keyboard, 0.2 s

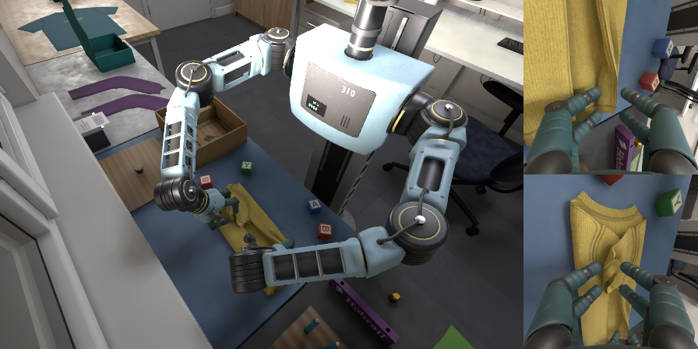R -73 663 397, 39 86 33, 65 -51 55, 25, tips 18 -20 131, 19 21 131, -19 20 131, -19 -20 131. L 101 675 264, 48 78 41, 59 -63 50, 25, tips 18 20 131, 19 -20 131, -19 -20 131, -19 20 131. Base. Camera 716, 3 78 63, 100 -4 0

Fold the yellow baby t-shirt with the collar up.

R> a7 r3 s6 k3 j4 x1 L> a5 r4 s4 k2 j2 x1
